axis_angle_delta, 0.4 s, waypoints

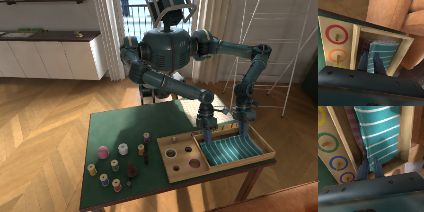R 545 56 37, 41 0 -91, 91 1 41, 16. L 546 238 39, 42 0 -91, 91 1 42, 16. Base. Camera 1037 -274 666, -78 16 -61, 23 97 -3

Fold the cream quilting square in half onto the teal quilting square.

right position: -1.9 0.0 4.2; rotation: 0.03 1.00 0.02 2.8
left position: -2.0 0.0 4.1; rotation: -0.03 1.00 -0.01 2.7
base: 0.0 0.0 0.0
